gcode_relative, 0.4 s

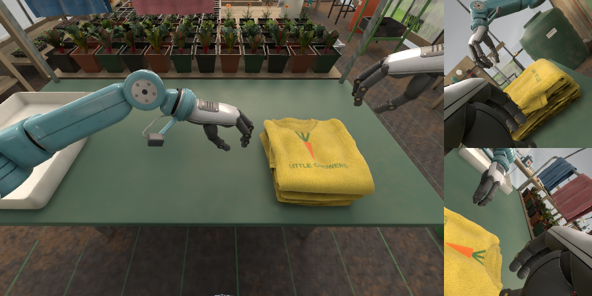R 523 -311 193, 17 8 -98, 49 86 16, 26, tips 15 26 124, 21 68 125, 4 67 125. L 494 -30 97, 0 -37 -93, -7 93 -36, 26, tips 15 -26 125, 21 -67 125, 4 -68 125. Base. Head 0 50. Camera 198 0 435, 64 0 -77, 0 -100 0

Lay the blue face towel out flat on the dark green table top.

T1 G91 G1 X0.0 Y0.0 Z0.0 A0.0 B0.0 C0.0 S26.6
T2 G91 G1 X7.6 Y9.4 Z8.9 A1.2 B0.2 C0.4 S26.2
